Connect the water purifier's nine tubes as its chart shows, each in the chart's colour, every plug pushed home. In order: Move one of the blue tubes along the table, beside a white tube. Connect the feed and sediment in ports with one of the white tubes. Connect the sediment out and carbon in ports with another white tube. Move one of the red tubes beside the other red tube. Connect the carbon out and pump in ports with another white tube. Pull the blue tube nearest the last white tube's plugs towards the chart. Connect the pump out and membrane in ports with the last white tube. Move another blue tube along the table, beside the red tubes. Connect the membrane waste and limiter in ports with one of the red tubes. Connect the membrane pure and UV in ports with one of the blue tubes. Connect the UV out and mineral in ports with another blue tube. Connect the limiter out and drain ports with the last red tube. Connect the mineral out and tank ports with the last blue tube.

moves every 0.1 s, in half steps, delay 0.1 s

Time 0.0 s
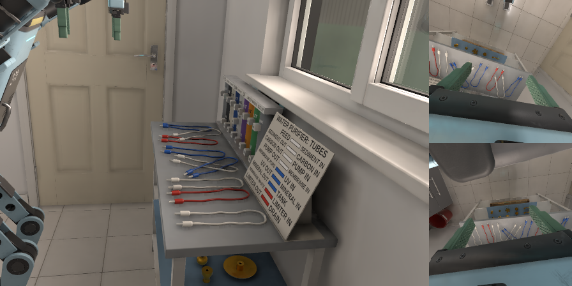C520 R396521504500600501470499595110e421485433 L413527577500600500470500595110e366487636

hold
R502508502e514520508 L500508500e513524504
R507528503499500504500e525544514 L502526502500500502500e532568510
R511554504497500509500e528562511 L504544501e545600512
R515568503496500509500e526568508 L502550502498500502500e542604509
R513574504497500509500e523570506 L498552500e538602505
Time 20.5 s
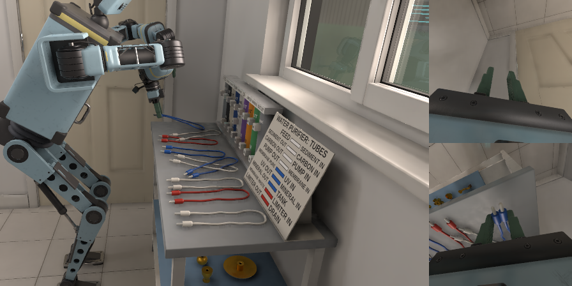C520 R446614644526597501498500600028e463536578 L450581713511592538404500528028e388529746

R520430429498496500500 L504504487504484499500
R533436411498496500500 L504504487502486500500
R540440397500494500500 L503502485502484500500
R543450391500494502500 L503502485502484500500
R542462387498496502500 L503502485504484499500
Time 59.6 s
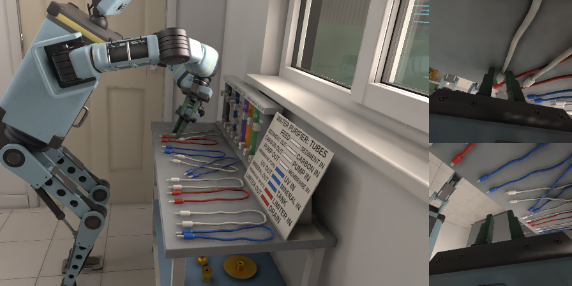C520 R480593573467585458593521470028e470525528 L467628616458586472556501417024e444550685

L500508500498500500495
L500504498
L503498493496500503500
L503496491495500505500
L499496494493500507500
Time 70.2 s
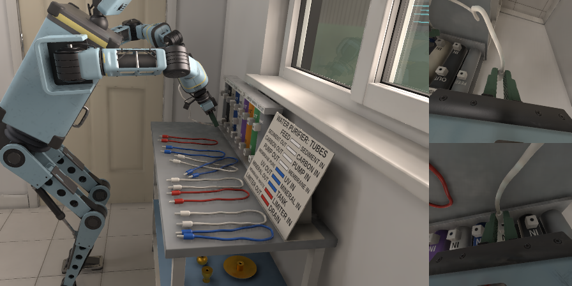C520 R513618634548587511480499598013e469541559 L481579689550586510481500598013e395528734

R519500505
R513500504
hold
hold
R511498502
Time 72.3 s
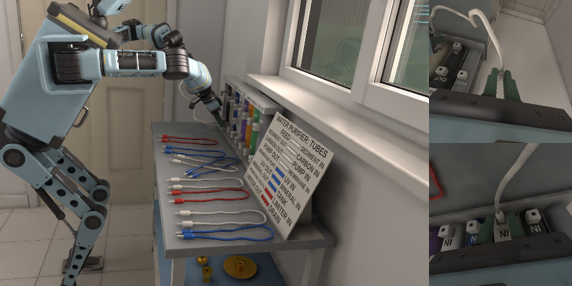C520 R518618635547587511479499598028e469543561 L481579690550586510481500598013e395528734

R498494498 L501502492
R491486496500502500500 L503502483500498502500
R477470488500506500500 L507502470498496502500
R464456480500510500500e502450479 L509504458498494502500e537482479
R448444469500516498500 L508506446500494502500e548478471
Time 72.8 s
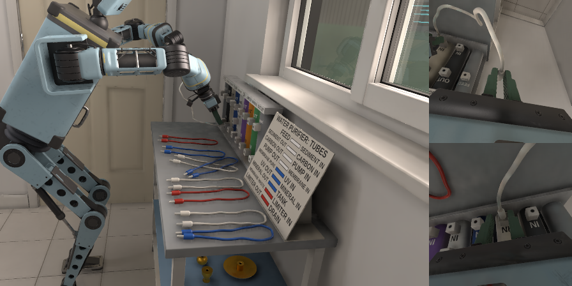C520 R515613633548587510482499598028e469540559 L482580685548587510479500598013e398527733

R435436457500522498500 L511506437500494500500e551482468
R430434448500530498500 L513508439498494500500
R430440442498538500500 L517510446498494502500
R438448438498552500500 L521510458
R445460435500564500500 L525512469
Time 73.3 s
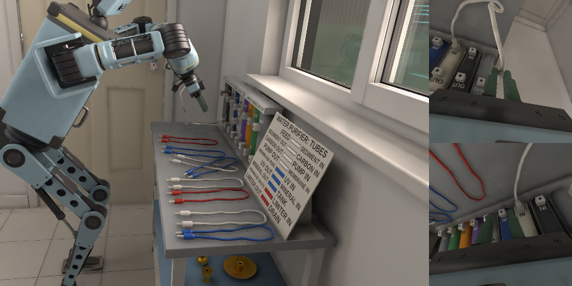C520 R497597620550587496509499600028e468523552 L485582670547587513473500596013e412523724

R455472431500576500500 L529512482500502500500
R460482428500584500500e493482505 L535512492500504500500
R464484425500588500500 L536514496500506500500
R464486425500590500500 L534514496500508500500
R464488425500592500500 L534514496500506500500
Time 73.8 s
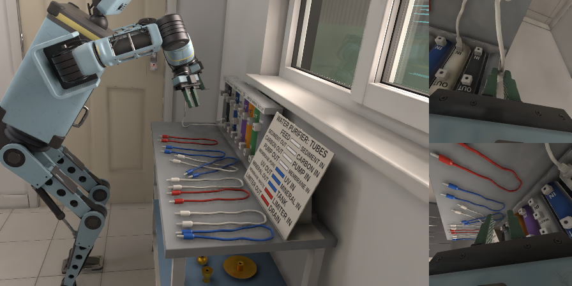C520 R485590601534587464573499568028e466516550 L494585666547588512476499597013e419524718

R464486427500590500500 L534512496500506500500
R468488437500580502500e502492465 L532510496
R472490446500566502500e501492461 L526510497500504498500
R481492461498548500500e502498467 L518508499
R487496476498530500500e502502479 L512504500500502500500
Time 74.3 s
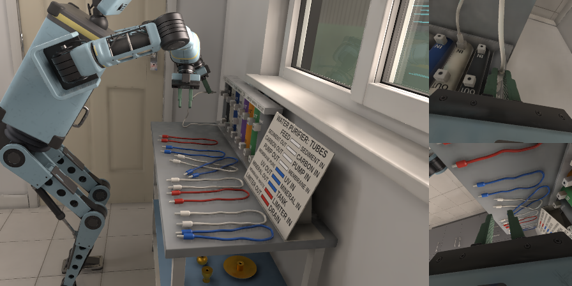C520 R477587584502587450600500503028e467515541 L502588665547588510481499598013e424526715

R494500491500514500500e501500492
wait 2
R500500500
hold
L502500500
L509500503
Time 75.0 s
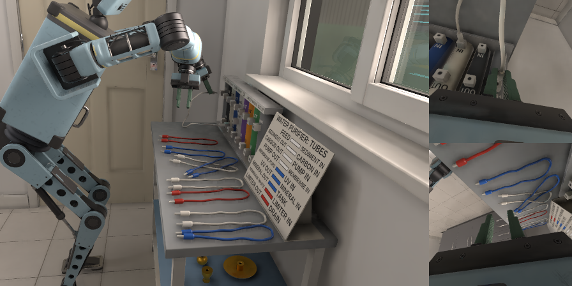C520 R476586582497587450600500493028e467515538 L503589665547588510481499598013e424527714

L517500505
L521500506
L523498504
L514498501
hold
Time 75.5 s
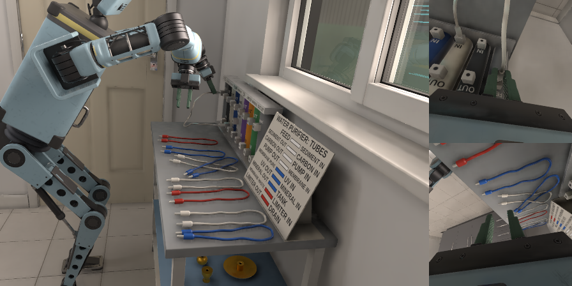C520 R476586582497587450600500494028e467515538 L508589666547588510481499598013e426527713

hold
hold
L511500502
L519498505
L527498505e510498488
L529498505502500498500e508496488
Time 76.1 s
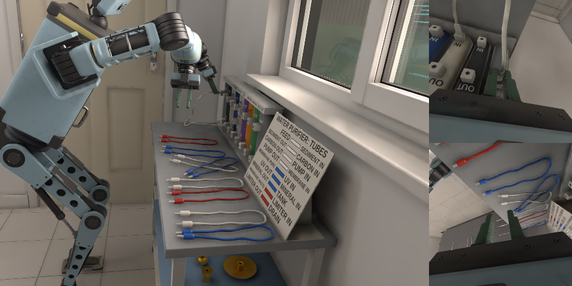C520 R475586582497587450600500494028e467515538 L509589666546588509481499598013e427528712

L527498505
L517498505
L509498503
L498498500
L496498499
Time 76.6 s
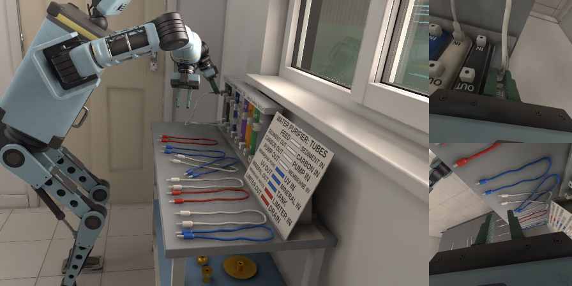C520 R475586582497587450600500494028e467515538 L511589667546588510481498598013e428527710

hold
L498498498
hold
L498498498500500500515
hold
hold
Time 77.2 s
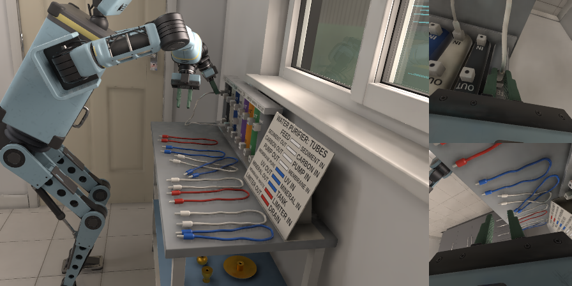C520 R476586582497587450600500494028e467515538 L511589667547588510481499598021e427527711

hold
R500500500500502500500
R498500500500506500500 L494494499
R498502498502510500500 L486484501
R495504497504518499500 L466474504500494498500
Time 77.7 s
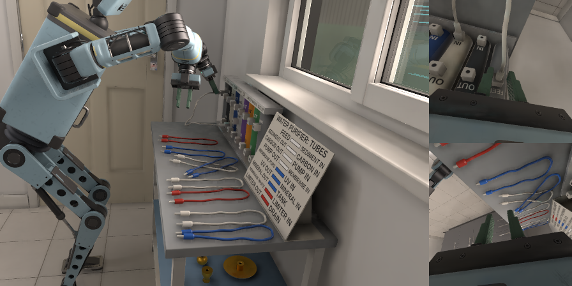C520 R475587582495587450600500490028e467515538 L509588666547588510481499598028e427527711

R493506497506526499500 L443468512500488498500
R491506497508532499500 L417464525500478500500
R489508498508536499500 L400468532500468500500e446474538
R487508498508538499500 L403480516502454500500e470470514
R489508498508538497500 L415494493505440503500e510470478
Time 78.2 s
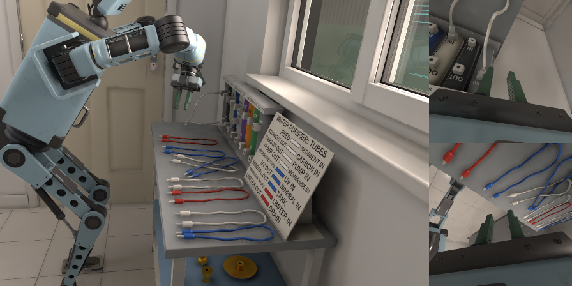C520 R473588582484589459593500463028e468516534 L490579672546587520462499592028e417522719

R491508496508538497500 L435508467508426509500e554472437
R493508495508538497500 L452516448508414511500e580478406
R491508497507538495500 L460522436508408513500
R489508498507538495500 L463524433507406515500e578504390
R489508498507538495500e495492470 L465524433503406518500e560500394
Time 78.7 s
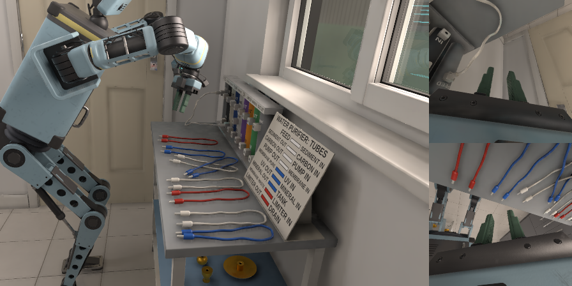C520 R470590581474593472574500433028e468517526 L475582661512586549410490541028e430516703

R491508497507538493500 L465522431501406516500e545504411
R490508500507538493500 L465520431499408514500e531504427
R489508498505538493500 L465524433497408515500e524516451
R491506497505538493500 L467522433492406514500e517528481
R491508497505536493500 L467522433490408514500e509534506
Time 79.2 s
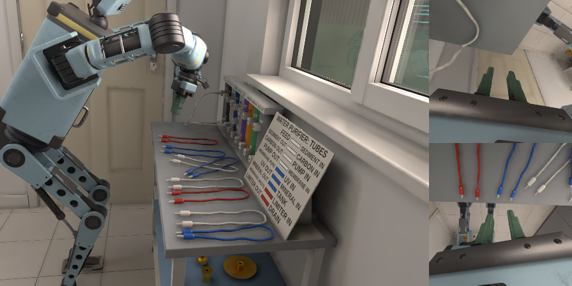C520 R468592581473595487545501411028e466515518 L465588643459584536413476457028e441518681

R489506498503534493500 L471518440490416512500e502528522
R492504499501530494500 L476516447491428508500e496528535
R494504499501520496500 L483512460493448505500
R498504498502512498500 L489506475494468503500
R500502498 L496504489496484501500
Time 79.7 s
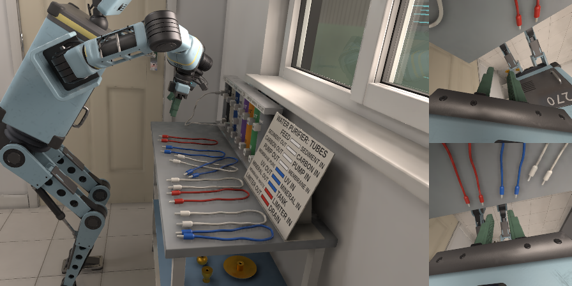C520 R466594580475597496520501402028e464514513 L458592629442581497458466416028e442525685

R500500500500502500500
hold
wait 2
B500499500
B500497500
B500494500
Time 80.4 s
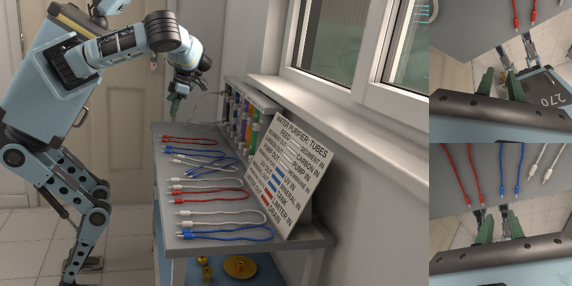C520 R466594580476597496519501402028e464514512 L458593628442581493462465415028e441526687

L500500498 B500491500
B500489500
B500487500
B500484500
B500482500
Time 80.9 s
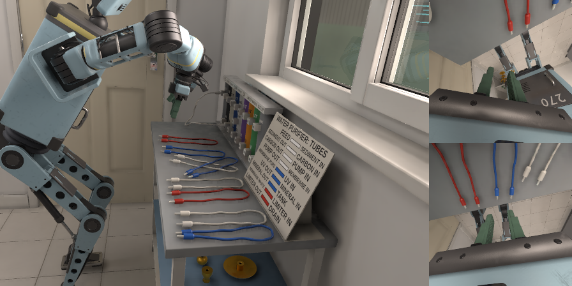C520 R467594575476597496519501402028e465514507 L459593623442581493461465415028e442526682

B500479500
B500477500
B500476500
B500474500
B500472500
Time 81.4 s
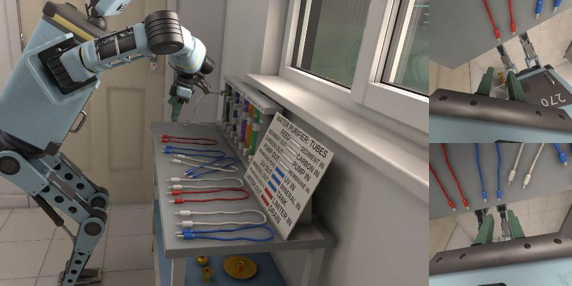C520 R469594564476597496519501402028e467514496 L461593612442581493461465415028e444526671

B500470500
B500468500
B500466500
B500465500
B499465500
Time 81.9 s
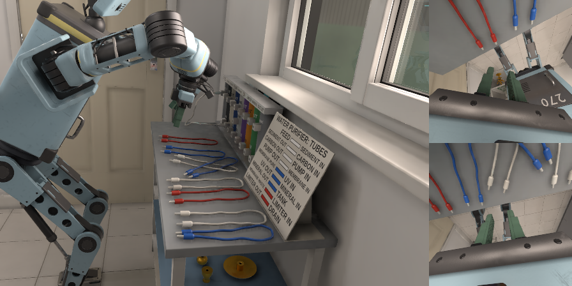C520 R472594548476597496519501402028e470514480 L464593595442581493461465415028e448526654

B499464500
B500462500
B500461500
B500461500
B500461500
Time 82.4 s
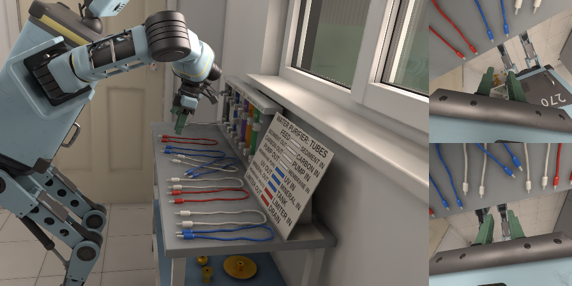C520 R476594528476597496519501402028e474514460 L468593575442581493461465415028e451526635

B500460500
B500460500
B500460500
B500460500
B500460500
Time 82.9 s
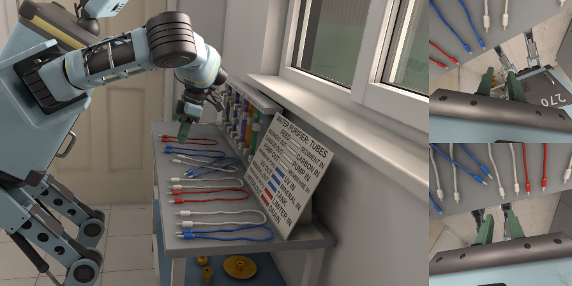C520 R480594506476597496519501402028e478514439 L472593554442581493461465415028e455526613

B500460500
B500461500
B500462500
B500464500
B500465500
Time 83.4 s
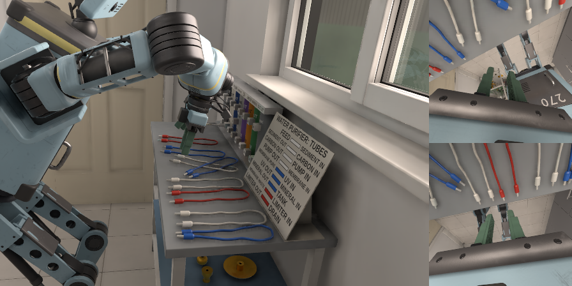C520 R484594485476597496519501402028e482514417 L476593533442581493461465415028e460526592

B499466500
B499466500
B500468499
B500470499
B500472500
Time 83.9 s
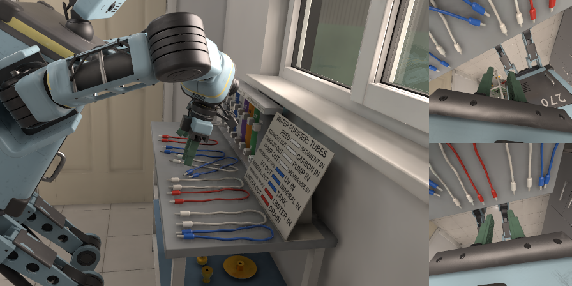C520 R487594467476597496519501402028e485514399 L480593515442581493461465415028e463526574

B500473501
B500475500
B500478500
B500480500
B500482500
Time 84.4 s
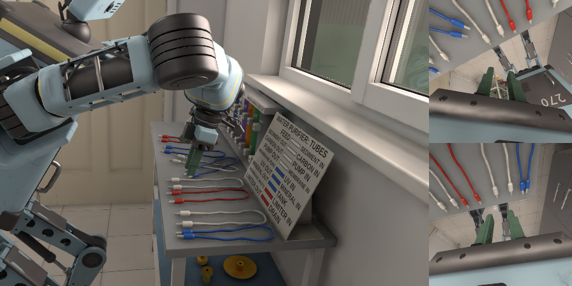C520 R490594453476597496519501402028e488514385 L482593501442581493461465415028e466526560

B500484500
B500487500
B500489500
B500491500
B500494500
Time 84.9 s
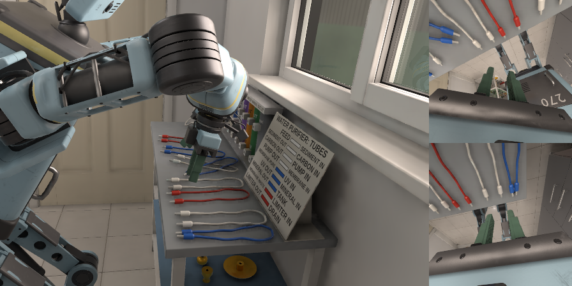C520 R492594445476597496519501402028e489514377 L484593493442581493461465415028e467526552

B500497500
hold
hold
hold
hold
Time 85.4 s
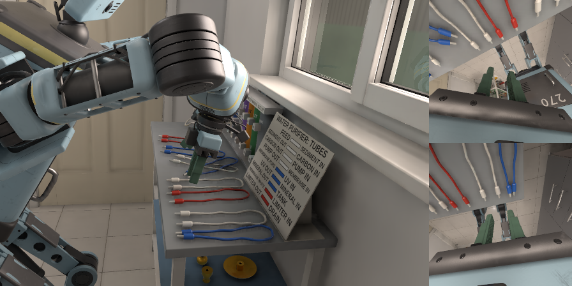C520 R492594444476597496519501402028e490514376 L484593491442581493461465415028e467526550

R500516500499500504500
R498538500498500511500
R496566501495500519500
R494588503494502525500
R494598503495502527500
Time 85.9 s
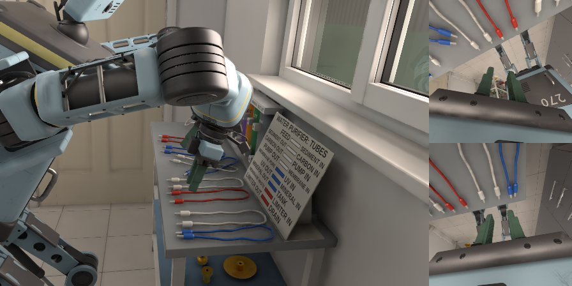C520 R492602444468595494519501402028e493520378 L484593491442581493461465415028e467526550

R494594501494502525500
R496580501497500517500e515562528
R498566500499500508500e508540523
R500546500e504528513
R500526502
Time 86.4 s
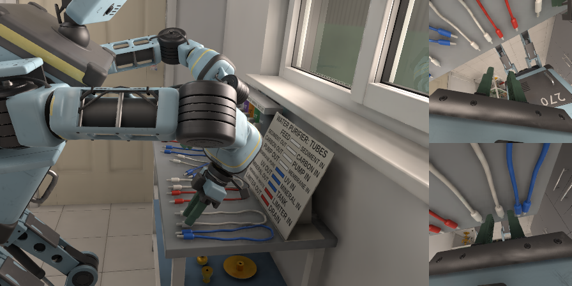C520 R490625444450586492517500402028e498538386 L484593491442581493461465415028e467526551

hold
hold
hold
R500510498500500500472
hold
hold
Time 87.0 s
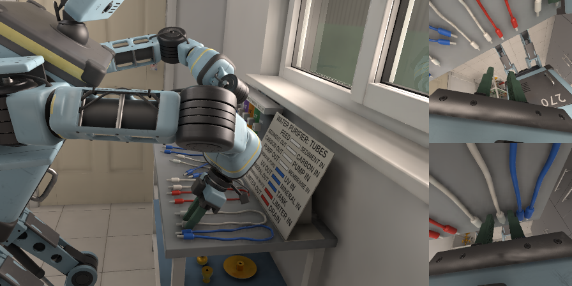C520 R491627445450586492517501402023e498540387 L484593491442581493461465415028e467526550

hold
L502502498
R498502498 L502508487504496499500
R498490498 L505518473508490497500
R496472491511500502500 L509534450513482496500
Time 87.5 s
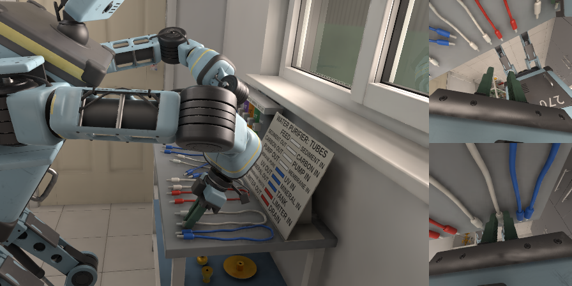C520 R491627444450586492517501402013e498540387 L484594489442581493463467413028e468526549

R495458483523500504500 L509550427519474494500
R492458465542500509500 L512564408525466493500
R489462453561500513500 L514568398530464495500
R486470448570500516500 L513564404528466495500
R487478450568500514500 L511558417524470496500e508530401
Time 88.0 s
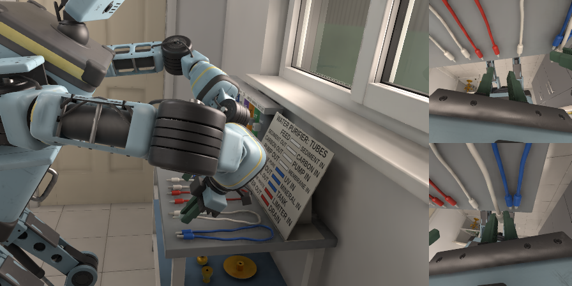C520 R489617436445580523516538409013e492540364 L487609467448585497487489401028e474531530

R491484463551500511500 L508542442516478499500
R496490476532500506500 L504524465510486500500
R498496490515500503500 L503512485e499516486
Le500512502
L500500500
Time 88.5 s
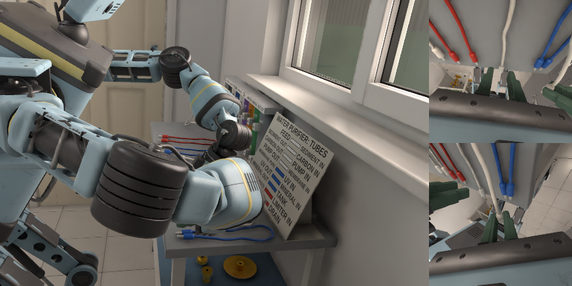C520 R487614429441564548513567427013e480549344 L489617456449586499502500400028e475538513

hold
hold
hold
hold
hold
hold
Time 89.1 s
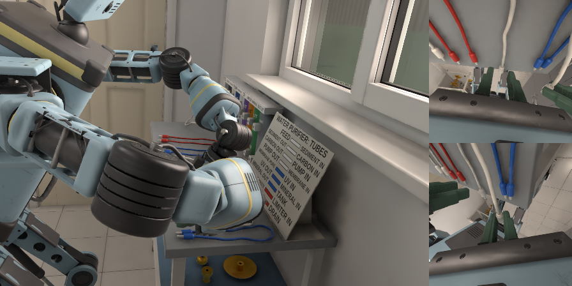C520 R487614429441564548513567427013e480549344 L489617456449586499502500400028e475539513

hold
L498502500
L487506498500496500500
L473512495500494500500
L458522491500490500500
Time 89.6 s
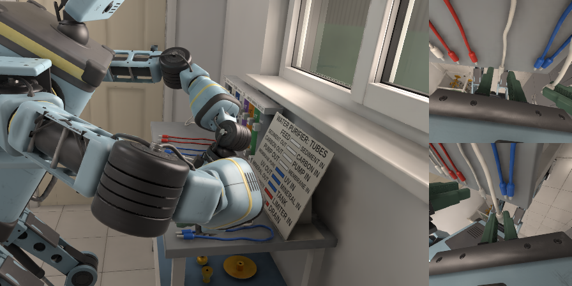C520 R487614429441564548513567427013e480549344 L488618456449586499503500400028e475539514

L447532489502488500500
L458538491500490500500
L477540496
L490534500500498500500
L498524498
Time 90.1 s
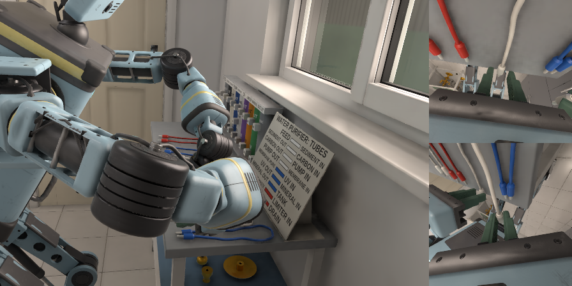C520 R487614429441564548513567427013e480549344 L477626454450586495510500401028e475541517

L500512498
hold
hold
hold
hold
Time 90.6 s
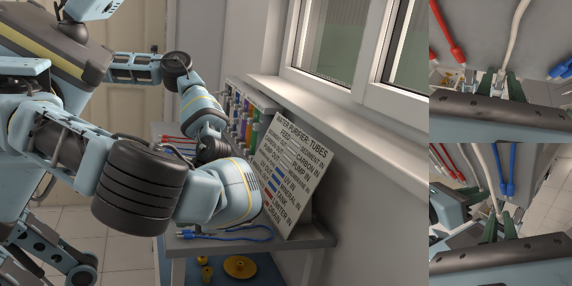C520 R487614429441564548513567427013e480549344 L477628454450586495511501401028e475542516

hold
hold
hold
L500508500500500498472
hold
hold
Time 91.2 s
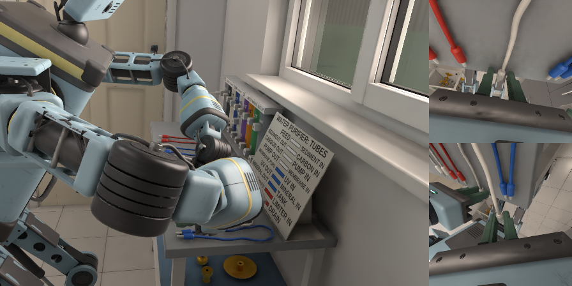C520 R487614429441564548513567427013e480549344 L477628454450587495511501401020e475542516

hold
hold
R502496498498496500500 L500502498
R503492495496488499500 L500494498
R508484490489474496500 L499476504498506500500
R513476483482460493500e535466548 L501456514500512500500
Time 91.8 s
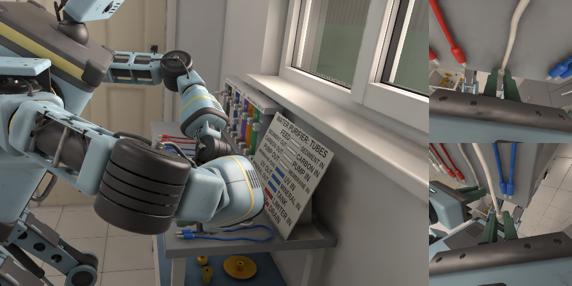C520 R487613428439565545516566426013e481549345 L477628454450587495511501401013e475541516

R516466479476448490500 L504444532500526500500
R518460476473438487500 L505438552500542500500
R520458474474434482500 L507436570500558500500
R522458474476432480500 L507438584502568500500
R520456474480432477500e516448554 L508438590502574500500
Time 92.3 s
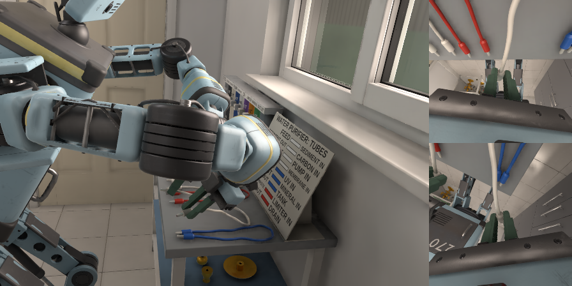C520 R492604422436577498558547433013e490538360 L478613465452587510480500402013e474532521

R520456474481432475500e508446543 L509438594500576500500
R522456474485432472500e498448525 L509438594500576500500
R520458474489432472500e492452510 L509440594502576500500
R521458480495432472500 L513440591502578500500
R522460488499432474500 L514442589502578500500
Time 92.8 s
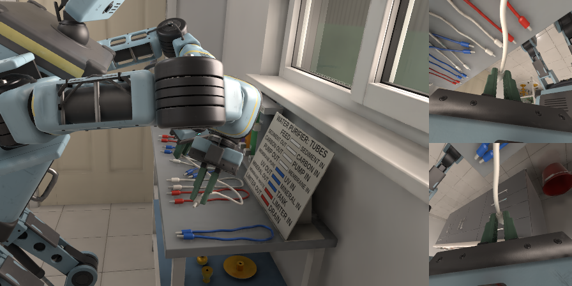C520 R497593415473585455596519479013e491524369 L481597490470587539421500439013e469517533

R526464509502428477500 L521450582502580500500
R528470533503422483500e494474511 L528460574502582500500
R533476559501418492500e501476526 L537470567500584500500
R537480581502414498500e504482536 L543476559500588500500
R537484593500412500500e506488535 L547482555502588498500e455490575
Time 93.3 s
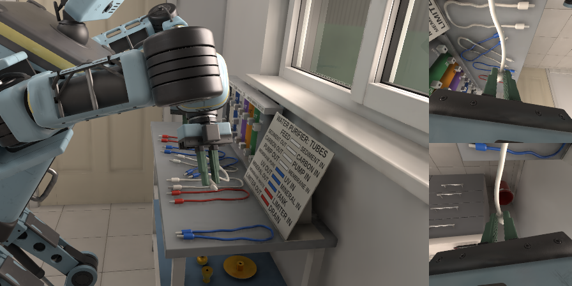C520 R504584420523586455588501547013e489516371 L488584511505587549401500510013e460508551

R538484595500412500500e505492530 L548482552502588498500e449504587
R538484597500412502500e504498520 L548482552500590500500e442532604
R538486597500412502500e504504511 L547484555500590500500
R537486589500418502500e505510505 L544486551502580498500
R530488576500430500500e504508501 L538484542502570498500
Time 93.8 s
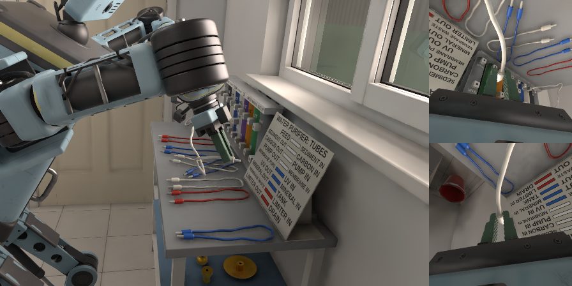C520 R515579446548587487525501597013e491515378 L500580525540587529441500581013e445512576

R522492555502448500500 L528488531502552500500
R515494536502466502500 L518494521500534500500
R509496519500482502500 L510498508500520500500
R505500505500494500500
L500500502
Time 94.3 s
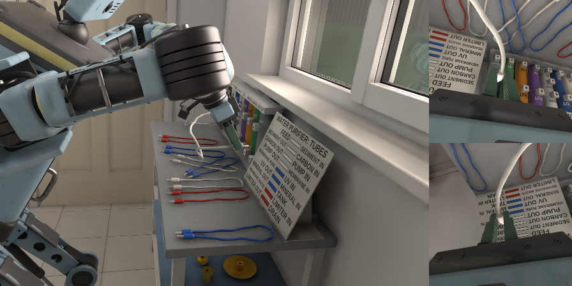C520 R520577459549587509482500598013e492517379 L507577533549587509481500598013e434518588

hold
hold
hold
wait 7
B500502500
B500505500
